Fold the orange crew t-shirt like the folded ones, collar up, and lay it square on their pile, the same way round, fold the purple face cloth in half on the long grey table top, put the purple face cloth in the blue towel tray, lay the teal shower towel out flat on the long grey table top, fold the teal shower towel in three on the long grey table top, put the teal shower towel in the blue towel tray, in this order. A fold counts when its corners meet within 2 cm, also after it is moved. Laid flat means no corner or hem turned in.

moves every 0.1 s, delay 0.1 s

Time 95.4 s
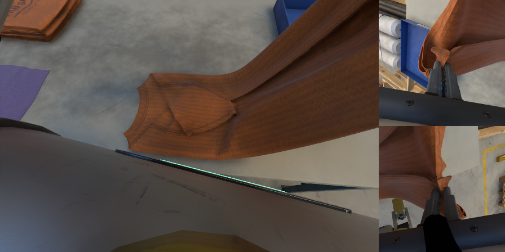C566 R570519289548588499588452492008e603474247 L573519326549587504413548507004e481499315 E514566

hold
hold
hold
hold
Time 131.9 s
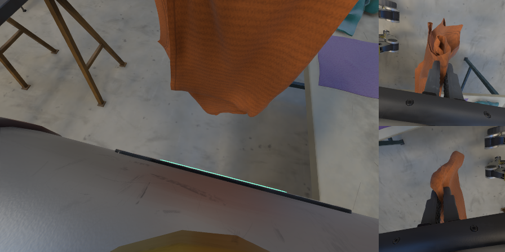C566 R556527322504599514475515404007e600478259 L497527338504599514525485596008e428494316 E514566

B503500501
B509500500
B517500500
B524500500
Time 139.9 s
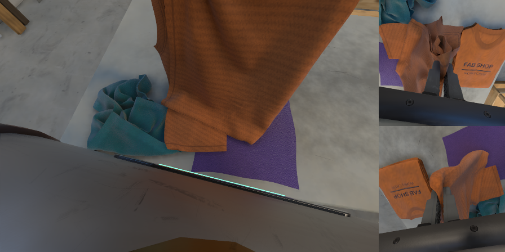C562 R552528324503599514479515403007e599479263 L493528336503599514521486597008e425495312 E512562

E449419
E456429
E472455
hold
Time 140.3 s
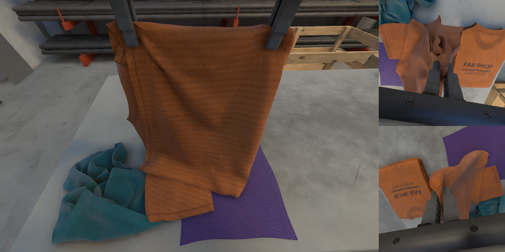C544 R534532329500599515499515401007e592483278 L474532330500599515502485599008e412500293 E501544

hold
hold
hold
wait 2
R500492501503500500500 L500492500503500500500
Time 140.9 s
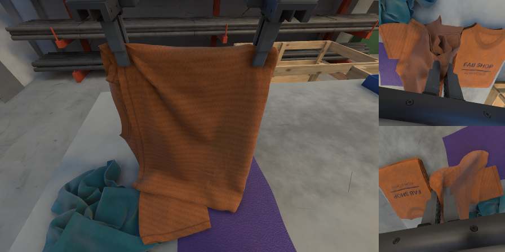C543 R533533329500599515500515401007e592484279 L472533329500599514500486599008e411500291 E500543

R500484501505500500500 L500484500505500500500
R500477501508500500500 L500477500508500500500
R500473502509500500500 L500473501510500500500
R501471503510500500500 L500472501510499500500
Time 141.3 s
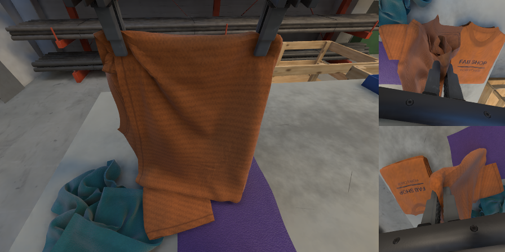C543 R533525330499597524501524403007e592481276 L472525329500597524500476597008e411496288 E500543

R501472503510500500500 L501472501510499500500e502483488
R500473503510499500500 L501473502510500500500e501480484
R500474503510499500500 L500474502511500500500e501484486
R500475503510500500500 L499475503511499500500e501489490
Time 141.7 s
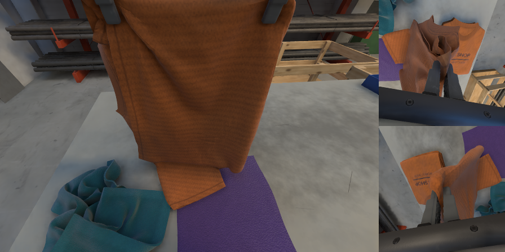C543 R533513331499593538502538408007e592478271 L472513330500592538498462592008e411489282 E500543

R500476504511500500500 L500475503510499500500
R500476505511500500500 L500476504511499500500
R501476507511499500500 L500477506512499501500
R500477511512499500500 L499477510512499501500
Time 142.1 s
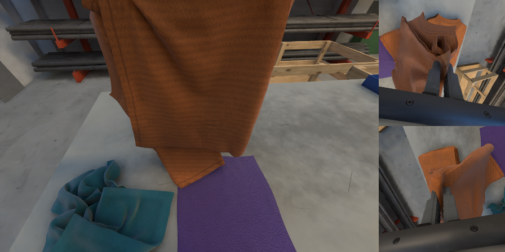C543 R533502333498585552502552415007e592476268 L472502331499585553497447585008e412485279 E500543

R500478515512499500500e500501501 L499477513512499501500
R499478518512499500500 L499478516512499500500
R499479520512500501500 L499479518512499500500
R498479521512500501500 L499479519512500501500
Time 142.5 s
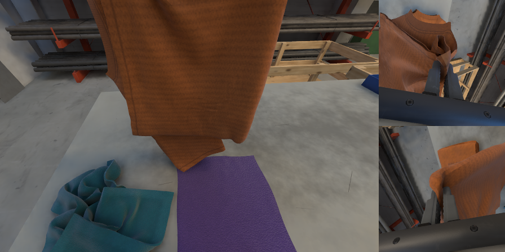C543 R533492340497574567503567426007e592476268 L472492337497575567496433574008e414483278 E500543

R499481521512499500500 L499480519512500501500
R499485518510499500500 L499485516510499500500
R499490512507499500500 L499490511507499500500
R500495506 L499495505
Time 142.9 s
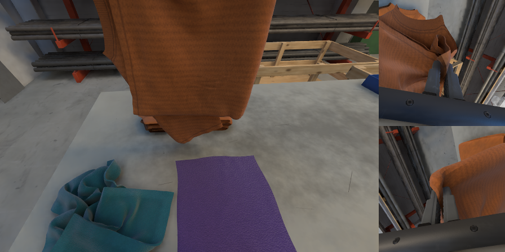C543 R532484348496563577503577437007e590476269 L471484345496564577496423563008e415483278 E500543

hold
L500500500501500500500
hold
L500500500
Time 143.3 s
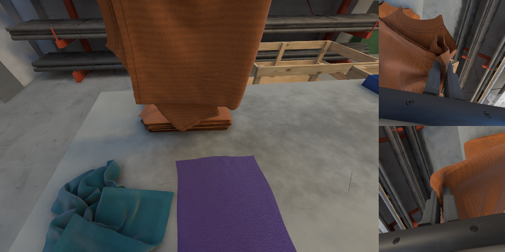C543 R532484349496562578504578438007e590476270 L471484346496562578497421562008e415483278 E500543

hold
hold
hold
hold
